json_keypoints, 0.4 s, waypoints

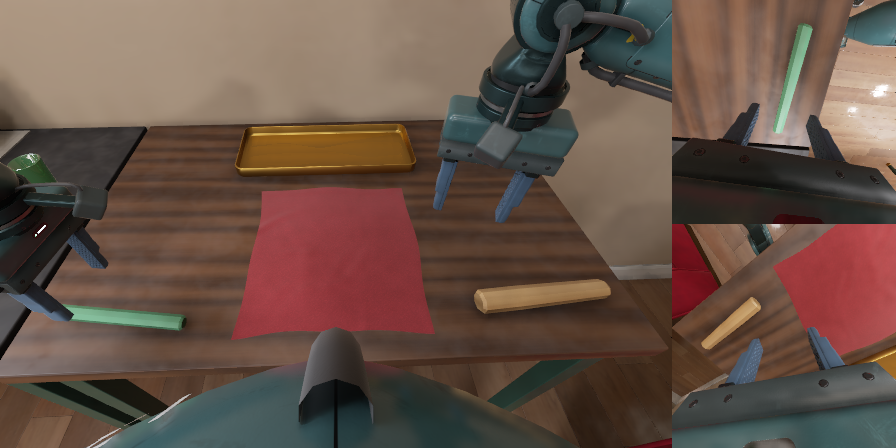R 386 -164 164, 0 0 -100, 30 96 0, 63. L 321 325 84, -1 1 -100, -100 8 1, 65. Base. Head 0 48. Camera 108 0 436, 67 0 -74, 0 -100 0
{"right": {"points": [385.9, -163.5, 283.6, 373.9, -203.2, 163.7, 398.2, -124.4, 163.6]}, "left": {"points": [322.8, 323.7, 204.2, 279.0, 328.3, 84.7, 364.0, 321.5, 83.7]}, "base": [0.0, 0.0, 0.000], "head": [0.000, 0.837]}

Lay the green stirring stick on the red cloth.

{"right": {"points": [376.0, -203.1, 260.2, 353.1, -235.8, 140.4, 397.0, -170.7, 140.0]}, "left": {"points": [322.8, 323.4, 197.9, 288.6, 327.4, 78.3, 354.6, 322.1, 77.6]}, "base": [-0.1, 0.0, 0.000]}
